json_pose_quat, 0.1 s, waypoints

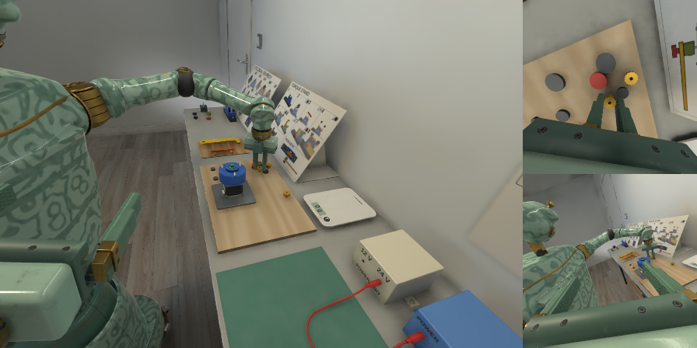R 394 -152 1156, -20 98 -8, 97 19 -13, 110. L 549 429 861, 0 0 -100, 98 -17 0, 21. Camera 599 -321 1322, -5 83 -55, 100 9 5
{"right": {"position": [0.394, -0.152, 1.156], "rotation": [0.552, -0.500, -0.536, -0.397], "gripper": 0.110}, "left": {"position": [0.549, 0.429, 0.861], "rotation": [0.002, 0.766, 0.642, -0.001], "gripper": 0.021}}

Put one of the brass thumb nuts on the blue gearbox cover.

{"right": {"position": [0.394, -0.153, 1.156], "rotation": [0.552, -0.500, -0.537, -0.397]}, "left": {"position": [0.548, 0.427, 0.877], "rotation": [-0.001, 0.767, 0.641, -0.001], "gripper": 0.009}}
